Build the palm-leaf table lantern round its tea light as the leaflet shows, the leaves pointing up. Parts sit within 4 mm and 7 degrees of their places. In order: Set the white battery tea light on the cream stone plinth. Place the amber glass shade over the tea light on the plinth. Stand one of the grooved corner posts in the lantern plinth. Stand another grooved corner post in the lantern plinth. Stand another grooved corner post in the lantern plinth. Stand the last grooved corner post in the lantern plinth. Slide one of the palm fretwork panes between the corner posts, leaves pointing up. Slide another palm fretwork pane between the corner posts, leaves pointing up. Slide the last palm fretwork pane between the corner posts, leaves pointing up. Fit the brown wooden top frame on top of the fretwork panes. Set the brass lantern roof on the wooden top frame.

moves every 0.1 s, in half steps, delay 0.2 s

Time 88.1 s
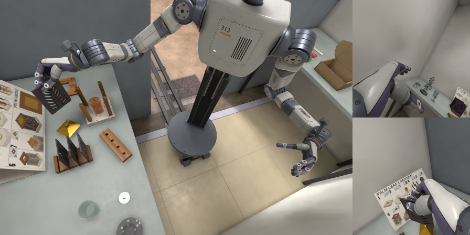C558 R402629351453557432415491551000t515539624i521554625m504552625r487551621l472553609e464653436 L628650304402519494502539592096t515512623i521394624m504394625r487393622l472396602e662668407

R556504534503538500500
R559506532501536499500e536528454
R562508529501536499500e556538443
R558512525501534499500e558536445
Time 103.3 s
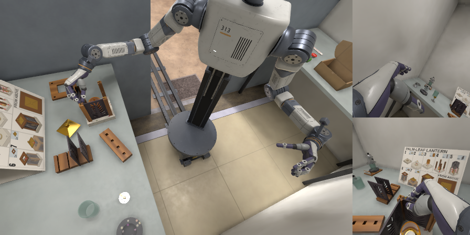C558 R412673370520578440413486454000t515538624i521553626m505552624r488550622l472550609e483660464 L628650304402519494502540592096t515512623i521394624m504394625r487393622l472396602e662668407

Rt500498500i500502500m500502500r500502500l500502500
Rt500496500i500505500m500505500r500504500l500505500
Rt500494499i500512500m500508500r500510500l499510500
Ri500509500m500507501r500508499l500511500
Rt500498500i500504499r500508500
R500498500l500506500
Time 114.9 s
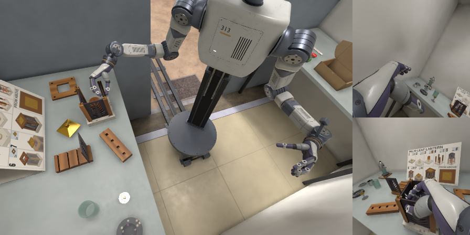C558 R435674383525564428412484455015t515532624i521562626m504561626r487563622l473564609e513669467 L628650304402519494502540592096t515512623i521394624m504394625r487393622l472396602e662668407

R499440496
R496438479501500499500t500499500i500501500m500501500r500501500l500501500
R492446455501502499500
R488464431503502497500
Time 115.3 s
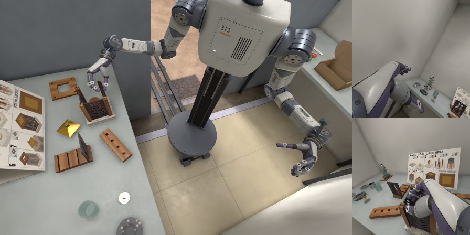C558 R435663382525564428412484455015t515532624i521562626m504562626r487563622l473565609e509668468 L628650304402519494502540592096t515512623i521394624m504394625r487393622l472396602e662668407

R485478411503502497500
R481490398503504497500
R481498392503504497500
R481502392504504496500
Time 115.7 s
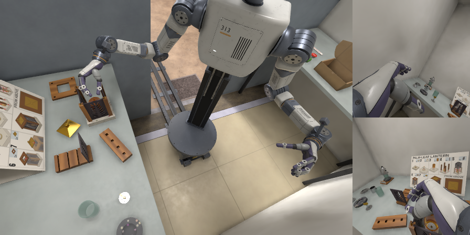C558 R432656366526565428411487456017t515531624i521563626m504563626r487564622l473565609e497668461 L628650304402519494502540592096t515512623i521394624m504394625r487393622l472396602e662668407

R481504392504504496500e464500406
R481508392503504497500
R484516395501504496500
R485522408503504497500
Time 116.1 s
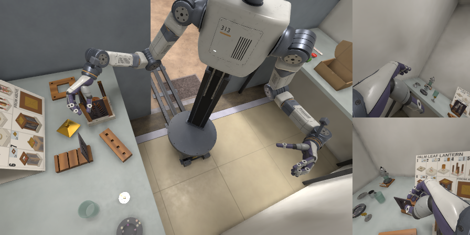C558 R427657343526566430410491458017t515531624i521563626m504563626r487564622l473566609e487668442 L628650304402519494502540592096t515512623i521394624m504394625r487393622l472396602e662668407

R489530426503502497500
R493532450501502499500
R496530473
R497522489
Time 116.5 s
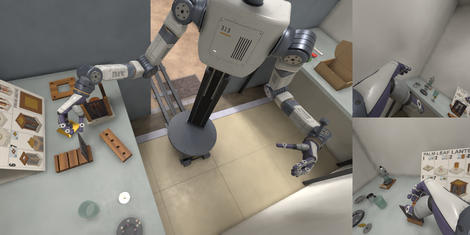C558 R424662324526567431409494460017t515531624i521563626m504563626r487564622l473566609e483667426 L628650304402519494502539592096t515512623i521394624m504394625r487393622l472396602e662668407

R499516499
R500508500
hold
hold
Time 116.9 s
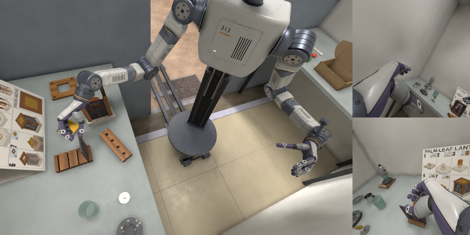C558 R423666322526567430408494460017t515531624i521563626m504563626r487564622l473566609e484667423 L628650304402519494502540592096t515512623i521394624m504394625r487393622l472396602e662668407

R501514496
R504528490
R506542486
R507544485500502500500
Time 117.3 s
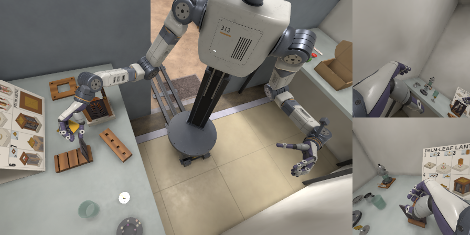C558 R424668321526567430408494460017t515531624i521563626m504563626r487564622l473566609e485667423 L628650304402519494502540592096t515512623i521394624m504394625r487393622l472396602e662668407

R506540486
R506528489t500505500i500494500m500494500r500495500l500495500
R501520493
R501514496i500494500m500494500r500495500l500495500
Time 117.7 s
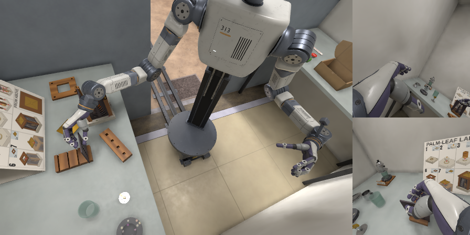C558 R425677318525567430408494461017t515531624i521563626m504563626r487564622l473565609e488668422 L628650304402519494502539592096t515512623i521394624m504394625r487393622l472396602e662668407

Rt500504500i500493499m500494499r500495500l500495500
R501502499t500504500i500494500m500494500r500495500l500495500
Rt500504500i500495500m500495500r500495500l500495500
Rt500502499i500499499m500500499r500493500l500493500
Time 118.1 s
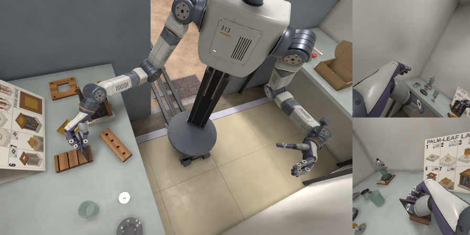C558 R425679317525567430408494461005t515536624i521556626m504556626r487558622l473559609e488669422 L628650304402519494502539592096t515512623i521394624m504394625r487393622l472396602e662668407

Rt501507497i499498498m500500498
Rt501511496i499496498m500499498r501498499
Rt502513496m500498499r501497499l500499500
R500494500
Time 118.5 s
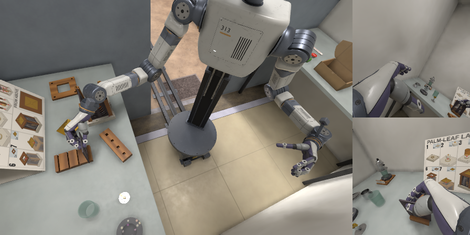C558 R425679317525567430408494461002t515536624i521552625m504553625r486552623l472552610e488669422 L628650304402519494502539592096t515512623i521394624m504394625r487393622l472396602e662668407

R500486500i500496498r501497499l500498499
R500480500t501511496m501497499r501496498
R500478500
R500474500r500497499l501500500
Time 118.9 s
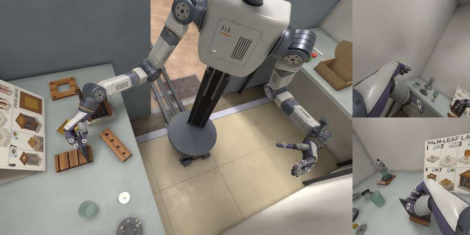C558 R425677317525567430408494461000t515538624i521552625m504553625r487552623l472551609e488669421 L628650304402519494502539592096t515512623i521394624m504394625r487393622l472396602e662668407

R500470500m500498499r500498499
R499452501
R499432504500502500500i499493498
R498414510500506500500
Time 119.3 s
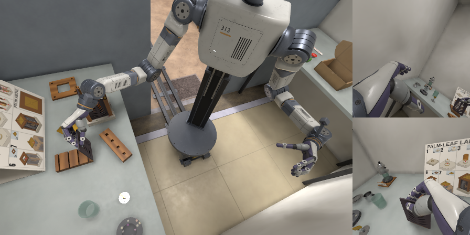C558 R425671317525567430408494461000t516539624i521554625m504552625r487550622l473551609e487668421 L628650304402519494502540592096t515512623i521394624m504394625r487393622l472396602e662668407

R498402516500510500500
R497396525500514500500
R495402535500520500500
R495414547500526500500t499509497i500493497
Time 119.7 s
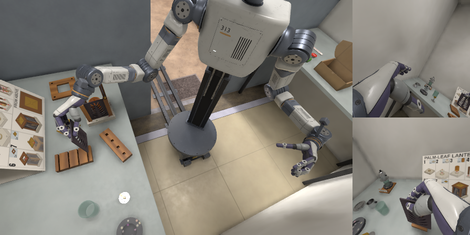C558 R425652320521567429406494466000t516539624i520554626m504553624r487550622l473551609e484666418 L628650304402519494502540592096t515512623i521394624m504394625r487393622l472396602e662668407

R494428557500532500500
R492448561501534501500
R492466561501536501500
R494482562501538501500
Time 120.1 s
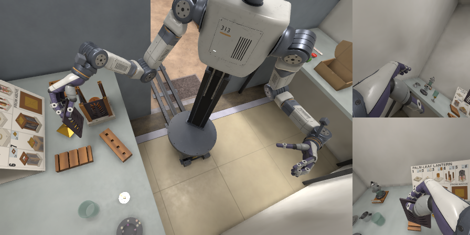C558 R423635331506567426401494487000t515538624i521553625m504552624r487551622l473551609e482664416 L628650304402519494502540592096t515512623i521394624m504394625r487393622l472396602e662668407

R494490562500538500500
R494498562501536501500
R492500561501536501500
R492500561501538501500
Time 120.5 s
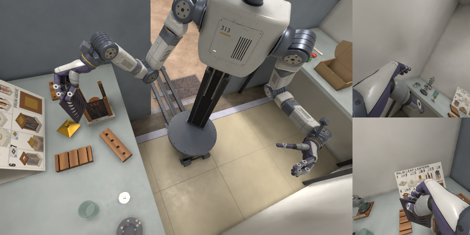C558 R421630344485567427401493514000t515538624i521553625m504552624r487551622l473551609e485666416 L628650304402519494502539592096t515512623i521394624m504394625r487393622l472396602e662668407

R492500561501538501500
R494500559501536501500
R492500558501536501500
R491500559501538501500e506504506
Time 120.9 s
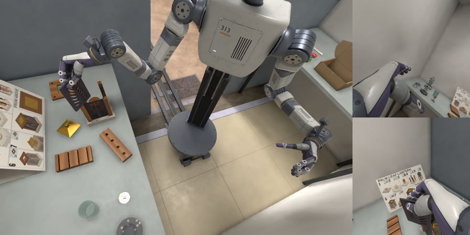C558 R419630358465567435409492541000t515538624i521553625m504552624r487551622l473551609e489668417 L628650304402519494502539592096t515512623i521394624m504394625r487393622l472396602e662668407

R491500559501538501500
R491500559500538500500
R491500559500536500500
R491500559501536501500
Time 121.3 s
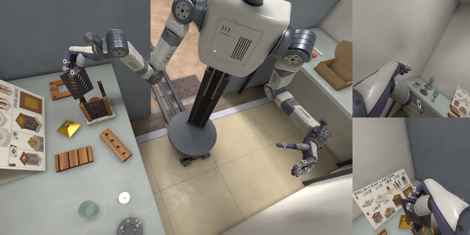C558 R417630370449566445422491562000t515538624i521553625m504552624r487551622l473551609e491669418 L628650304402519494502539592096t515512623i521394624m504394625r487393622l472396602e662668407

R492502558501536501500e520504480
R492506552501534501500e521504476
R494510542500528500500e513502490
R496514527501518499500
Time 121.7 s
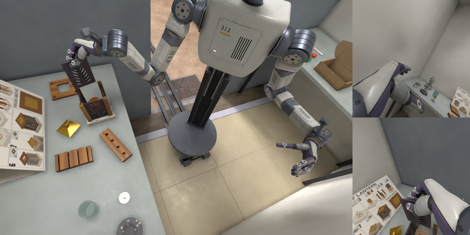C558 R415630385435566463443490582000t515538624i521553625m504552624r487551622l473551609e493670416 L628650304402519494502540592096t515512623i521394624m504394625r487393622l472396602e662668407

R497514511501508499500
R499512504e503504514
R500510500e497502520
Re494502514
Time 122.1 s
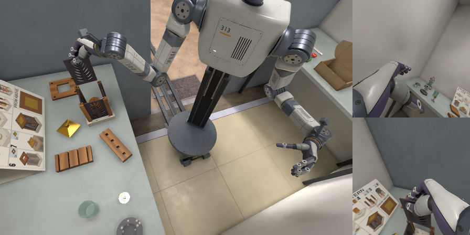C558 R414633390431567471453490588000t515538624i521553625m504552624r487551622l473551609e495670415 L628650304402519494502540592096t515512623i521394624m504394625r487393622l472396602e662668407

hold
R500500500500500500500
hold
hold
R500504500503502503500
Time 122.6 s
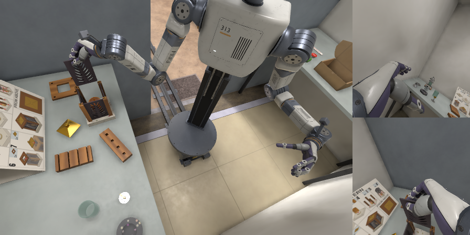C558 R414634390431566471453490588000t515538624i521553625m504552624r487551622l473551609e495671418 L628650304402519494502539592096t515512623i521394624m504394625r487393622l472396602e662668407

R501506501504504504500
R501506501503504503500
R499506501503504503500
R499512501
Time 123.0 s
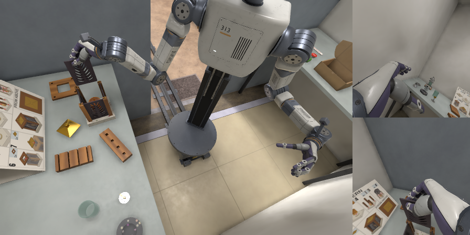C558 R414635390429566474455487589000t515538624i521553625m504552624r487551622l473551609e495671419 L628650304402519494502540592096t515512623i521394624m504394625r487393622l472396602e662668407

R500520500
R500524500
R500526500
R500532500
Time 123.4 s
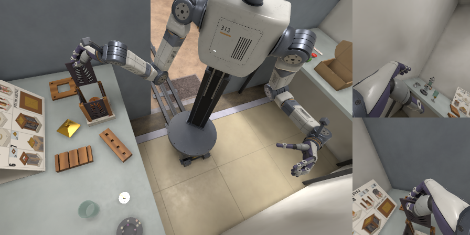C558 R413637391428565475457486589000t515538624i521553625m504552624r487551622l473551609e497672420 L628650304402519494502539592096t515512623i521394624m504394625r487393622l472396602e662668407

R500542500e518508527
R500562500e509508555
R501580501e512508567
R501590501e509504569
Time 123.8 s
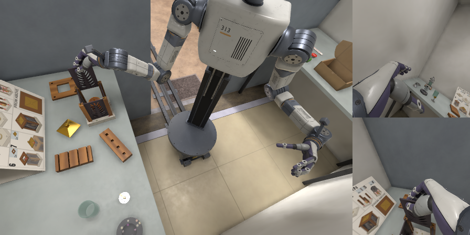C558 R413646390428565475457486589000t515538624i521553625m504552624r487551622l473551609e501674424 L628650304402519494502539592096t515512623i521394624m504394625r487393622l472396602e662668407

R500588500e512502555
R500574500e519502534
R501558499e518504519
R501540499e507500516
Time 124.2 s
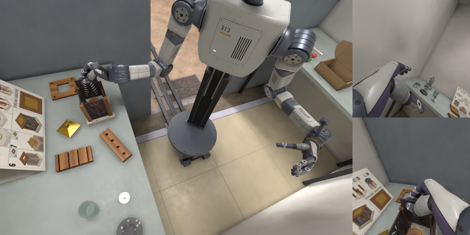C558 R413665391428565475457486589000t515538624i521553625m504552624r487551622l473551609e504675438 L628650304402519494502540592096t515512623i521394624m504394625r487393622l472396602e662668407

R500526500e497498517
R500516503
R500512503
R500508500
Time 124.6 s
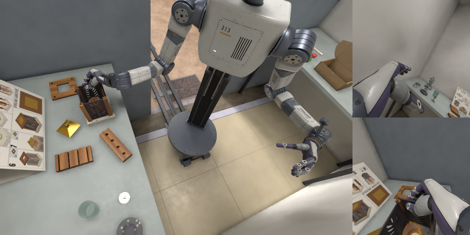C558 R413673390428565475457486589000t515538624i521553625m504552624r487551622l473551609e506675442 L628650304402519494502540592096t515512623i521394624m504394625r487393622l472396602e662668407

hold
hold
Rt498509497i500494498m500497499
hold
hold
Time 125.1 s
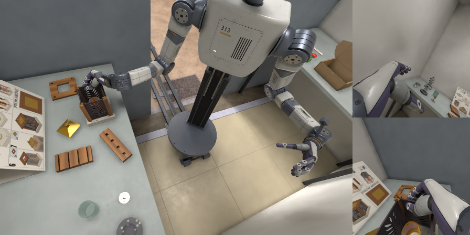C558 R413674391428565475456486589000t515538624i521553625m504552624r487551622l473551609e506675442 L628650304402519494502540592096t515512623i521394624m504394625r487393622l472396602e662668407

Rt499504499i500497499m500499499
Rt501500500i499500500m500501500r500500501
Rt500498500i500502500m500503500r500502500l500502500
Rt500496500i500504500m500504500r500504500l500505500
Rt499494500i500508500m500507500r500510499l500513500
Ri500507500m500506501r500510500
Rt500498500i500504500m500505501l500507500
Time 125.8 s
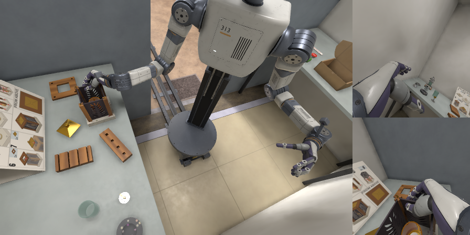C558 R413674391428565475456486589005t516536624i521555625m504555624r487552622l473553609e506675442 L628650304402519494502540592096t515512623i521394624m504394625r487393622l472396602e662668407

R501496499l499503500
R507482501l499501500
R514466503500498500500
R521450496499494499500
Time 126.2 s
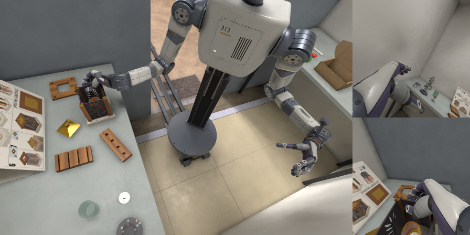C558 R414674391428565475456486589015t515531624i521562625m504561625r487562622l473564609e506675442 L628650304402519494502540592096t515512623i521394624m504394625r487393622l472396602e662668407

R524442482499488499500e486498494
R522442456496478499500e477496488
R519448434493470499500e476496481
R515462421493464499500e479496481
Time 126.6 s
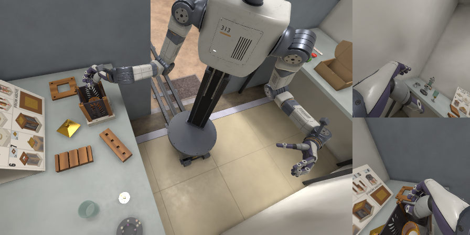C558 R418664389430565471452487587015t515532624i521562625m504562625r487562622l472564609e505675442 L628650304402519494502540592096t515512623i521394624m504394625r487393622l472396602e662668407

R514478417493462499500e482496487
R515494418493462499500e487496493
R516508417493460499500e490496498
R515522415492460497500e491498503
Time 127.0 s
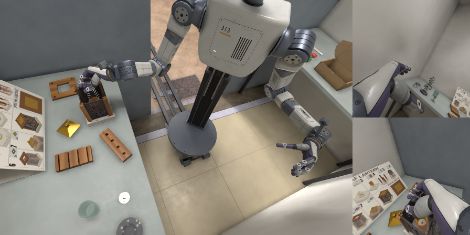C558 R422656372440564452432492573015t515532624i521562625m504562625r487562622l472564609e500674438 L628650304402519494502539592096t515512623i521394624m504394625r487393622l472396602e662668407

R514532417492462497500e491498506
R514544417490462498500e490496510
R513550420492462500500
R511552431493466499500
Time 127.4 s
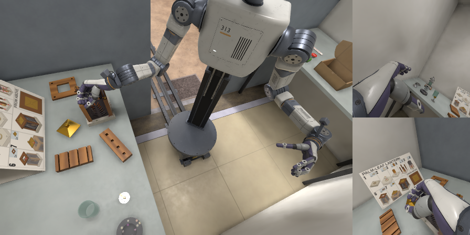C558 R425659354458562434414496551015t515532624i521562625m504562625r487562622l472564609e498673437 L628650304402519494502539592096t515512623i521394624m504394625r487393622l472396602e662668407

R509548444494474497500
R506538458496482499500
R503528472497486500500
R503518483
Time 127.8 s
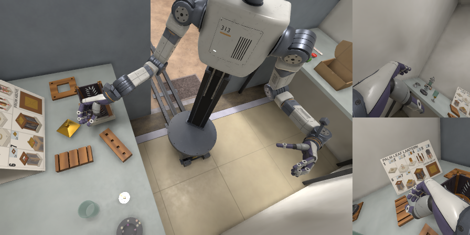C558 R428668339474559423405499531015t515532624i521562625m504562625r487562622l472564609e496672438 L628650304402519494502540592096t515512623i521394624m504394625r487393622l472396602e662668407

R502512490500496500500
hold
R500500500500498500500
hold
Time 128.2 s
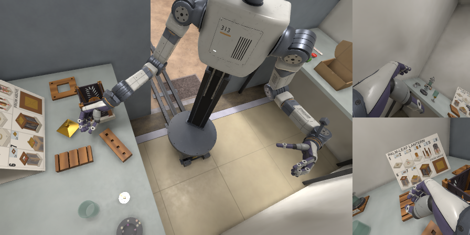C558 R429674333481557420403500523015t515532624i521562625m504562625r487562622l472564609e496672438 L628650304402519494502540592096t515512623i521394624m504394625r487393622l472396602e662668407

R499500501
R500502500 L500502500
R500512500e496510501 L500510500e500512500
R500526500e496526501 L500526500e500528500
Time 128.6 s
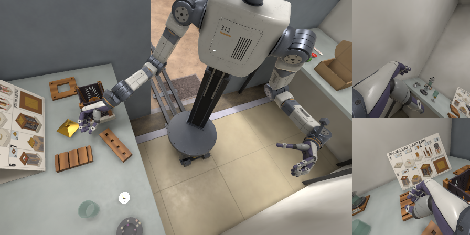C558 R429674333482557420402500522015t515532624i521562625m504562625r487562622l472564609e495672438 L628650304402519494502540592096t515512623i521394624m504394625r487393622l472396602e662668407

R500542500e499540501 L500540500e500540500
R500550500e503544500 L500550500e497544500
R500552500e503544500 L500552500e497544500
R500548500e503544500 L500548500e497544500
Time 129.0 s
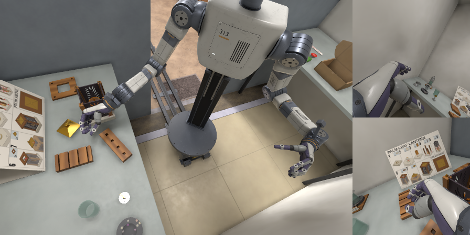C558 R429679333482557420402500522015t515532624i521562625m504562625r487562622l472564609e495677439 L628655304402519494502539592096t515512623i521394624m504394625r487393622l472396602e661673407

R500542500e500542500 L500542500e500542500
R500538500e499540499 L500538500e503540500
R500530500e496540499 L500530500e506540500
R500516500e496528499 L500516500e504528499
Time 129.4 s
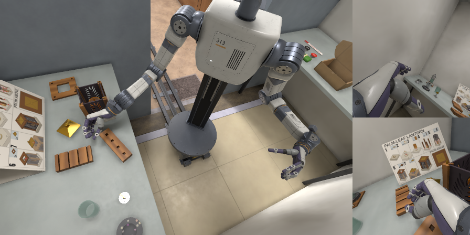C558 R429690333482558420402500522015t515532624i521562625m504562625r487562622l472564609e495686439 L628666304402519494502540592096t515512623i521394624m504394625r487393622l472396602e661683407

Re496510499
hold
hold
hold
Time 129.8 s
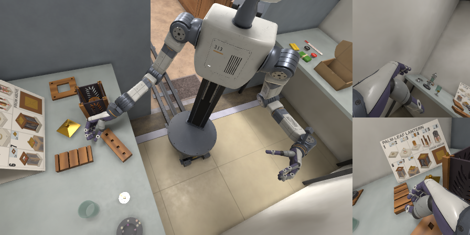C558 R429694333482557420402500522015t515532624i521562625m504562625r487562622l472564609e494692439 L628670304402519494502540592096t515512623i521394624m504394625r487393622l472396602e662689407

hold
Rt500497501i500505501m500498499
Rt499486503i498518503m501488489r501494497l501497499
Rt499470502i496532501m501481470r502478477l505483490
Rt500464499i495535498m502483460r503476458l507474473
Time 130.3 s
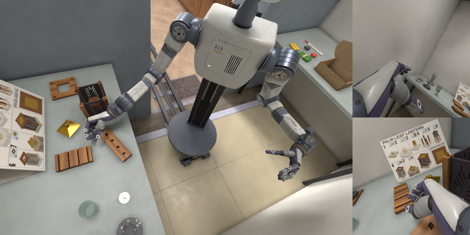C558 R429694333482558420402500522016t515531624i521563626m504561625r487562622l472564609e494692439 L628670304402519494502539592096t515512623i521394624m504394625r487393622l472396602e661689407

Rt501470496i496526496m501496464r501488455l505479457
Rm501501479r500498471l501493464
Rr500502486l499501479
Rm500500497l500501495
